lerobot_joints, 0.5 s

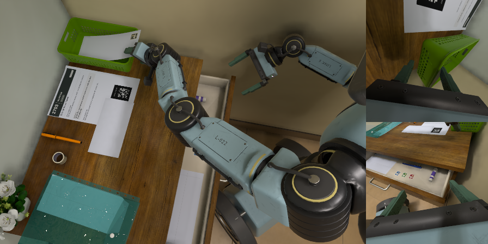R joints 9 12 -26 92 -123 61 -62, 414 -9 153, 23 77 -60, 97 -24 7, 110. L joints 57 15 -78 38 15 -41 6, 697 257 160, 71 25 -66, 48 50 72, 65. Torso joints 338. Camera 105 430 1059, 29 -18 -94, -55 -83 -1
{"right_j1.pos": 8.6, "right_j2.pos": 11.7, "right_j3.pos": -25.6, "right_j4.pos": 92.4, "right_j5.pos": -123.0, "right_j6.pos": 61.2, "right_j7.pos": -62.2, "right_grip.pos": 100, "left_j1.pos": 57.3, "left_j2.pos": 14.9, "left_j3.pos": -78.0, "left_j4.pos": 38.3, "left_j5.pos": 14.5, "left_j6.pos": -40.9, "left_j7.pos": 5.6, "left_grip.pos": 59, "t1.pos": 337.6}

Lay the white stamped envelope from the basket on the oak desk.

{"right_j1.pos": 8.6, "right_j2.pos": 11.7, "right_j3.pos": -25.6, "right_j4.pos": 92.4, "right_j5.pos": -123.0, "right_j6.pos": 61.2, "right_j7.pos": -62.2, "right_grip.pos": 100, "left_j1.pos": 56.3, "left_j2.pos": 18.2, "left_j3.pos": -80.0, "left_j4.pos": 50.3, "left_j5.pos": 0.7, "left_j6.pos": -50.8, "left_j7.pos": 15.1, "left_grip.pos": 25, "t1.pos": 337.6}
